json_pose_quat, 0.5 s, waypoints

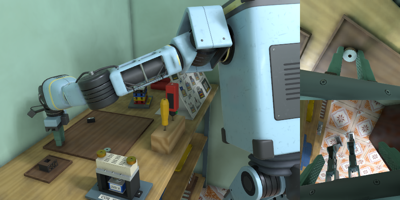R 330 -157 301, 0 0 -100, 0 -100 0, 110. L 237 755 21, 0 1 -100, 98 -22 0, 26. Base. Camera -723 545 572, 91 -15 -39, -18 -98 -4
{"right": {"position": [0.330, -0.157, 0.301], "rotation": [0.000, -1.000, 0.000, -0.002], "gripper": 0.110}, "left": {"position": [0.237, 0.755, 0.021], "rotation": [0.004, -0.782, -0.624, -0.003], "gripper": 0.026}, "base": [0.000, 0.000, 0.000]}

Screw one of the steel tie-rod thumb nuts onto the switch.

{"left": {"position": [0.254, 0.736, 0.070], "rotation": [0.004, -0.785, -0.620, -0.004], "gripper": 0.023}}
